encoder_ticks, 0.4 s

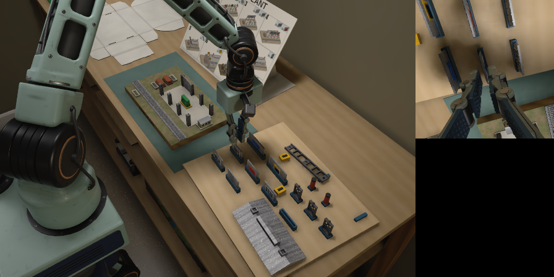R joints -41 45 -44 112 46 43 65, 482 55 91, 0 0 -100, -100 9 0, 12. Torso joints 423. Base. Camera 22 -524 871, 37 58 -73, 83 -55 -2
1580,2559,1553,3319,2574,2532,2787,12,423,0,0,2048

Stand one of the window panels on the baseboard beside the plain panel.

1582,2566,1557,3320,2581,2525,2781,12,423,0,0,2048
